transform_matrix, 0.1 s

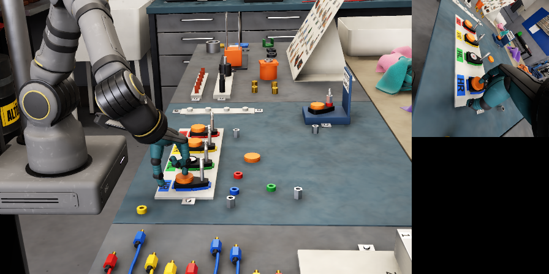R 353 -193 38, 2 1 -100, 64 76 2, 29, tips 13 11 104, 13 69 105, 5 36 62. Base. Camera 504 -1091 469, -9 93 -37, 100 8 -4
matrix: -0.765 0.644 0.017 0.353 0.644 0.765 0.009 -0.193 -0.007 0.018 -1.000 0.038; gripper: 0.029; thumb: 0.013 0.011 0.104; index: 0.013 0.069 0.105; middle: 0.005 0.036 0.062
base: 0.000 0.000 0.000

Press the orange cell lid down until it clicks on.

matrix: -0.765 0.644 0.003 0.353 0.644 0.765 -0.002 -0.193 -0.003 0.000 -1.000 0.030; index: 0.013 0.067 0.106; middle: 0.005 0.036 0.063
